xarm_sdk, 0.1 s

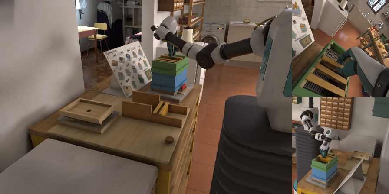R 490 -643 237, -1 -2 -100, -11 -99 2, 10, tips 13 34 125, 23 59 125, 8 59 125, -10 43 56, -22 42 51. Base. Camera 172 665 572, 31 -85 -42, -94 -35 1
arm.set_servo_cartesian([489.6, -643.4, 236.5, 178.8, 0.4, -6.3])
arm.set_gripper_position(88)
arm.move_thumb(13.3, 34.1, 124.6)
arm.move_index(23.0, 58.7, 125.5)
arm.move_middle(7.7, 59.5, 125.5)
arm.move_ring(-10.0, 43.2, 55.6)
arm.move_little(-21.8, 41.7, 50.7)
base.move(0.0, 0.0, 0.0)

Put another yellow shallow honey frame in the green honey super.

arm.set_servo_cartesian([495.0, -639.9, 233.6, 178.8, 0.4, -6.3])
arm.set_gripper_position(0)
arm.move_thumb(18.0, 62.1, 113.1)
arm.move_index(20.9, 44.0, 119.6)
arm.move_middle(5.6, 47.5, 119.5)
arm.move_ring(-10.2, 43.4, 55.4)
arm.move_little(-21.4, 41.7, 50.6)
base.move(-0.1, -0.1, 0.0)
